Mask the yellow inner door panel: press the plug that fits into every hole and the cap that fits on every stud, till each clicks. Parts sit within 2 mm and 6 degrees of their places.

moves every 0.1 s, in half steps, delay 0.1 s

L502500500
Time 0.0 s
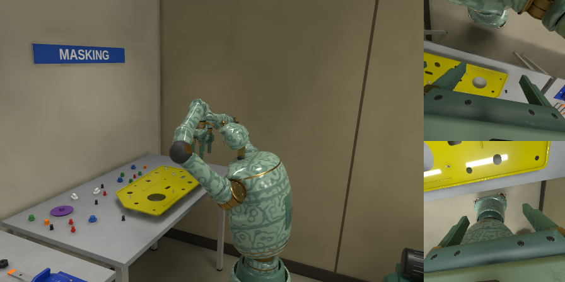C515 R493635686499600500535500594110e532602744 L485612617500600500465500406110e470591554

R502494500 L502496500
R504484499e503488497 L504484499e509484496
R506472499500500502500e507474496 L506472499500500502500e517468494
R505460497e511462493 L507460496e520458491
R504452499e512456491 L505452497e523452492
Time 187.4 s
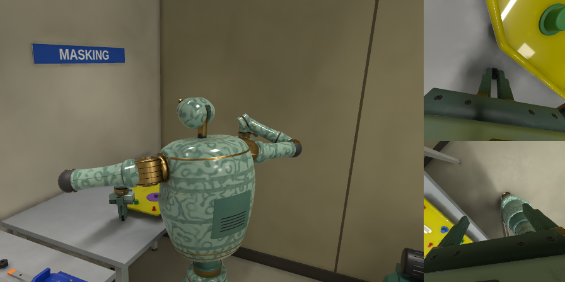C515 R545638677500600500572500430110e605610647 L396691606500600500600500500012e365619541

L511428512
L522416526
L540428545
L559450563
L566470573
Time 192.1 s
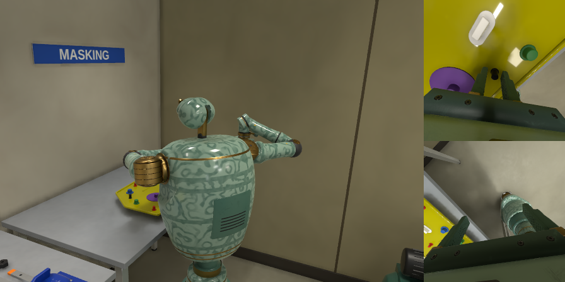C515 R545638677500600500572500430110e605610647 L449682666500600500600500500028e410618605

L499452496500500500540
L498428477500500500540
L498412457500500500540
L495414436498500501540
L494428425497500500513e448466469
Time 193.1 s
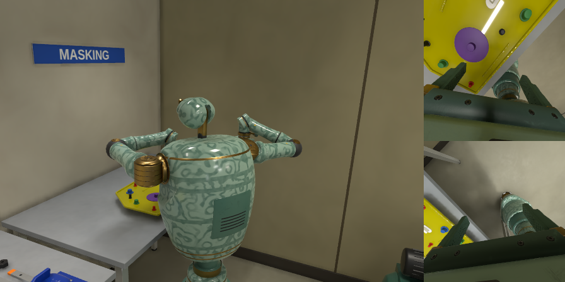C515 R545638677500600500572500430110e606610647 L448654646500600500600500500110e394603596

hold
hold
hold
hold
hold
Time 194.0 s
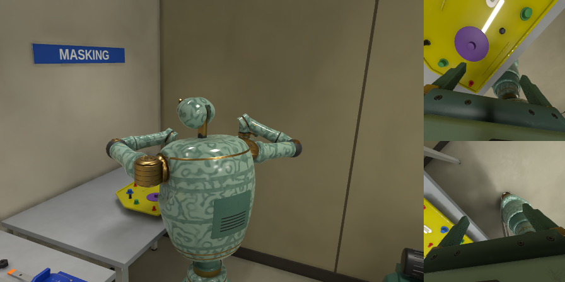C515 R545638677500600500572500430110e605610647 L448655646500600500600500500110e394603597

done
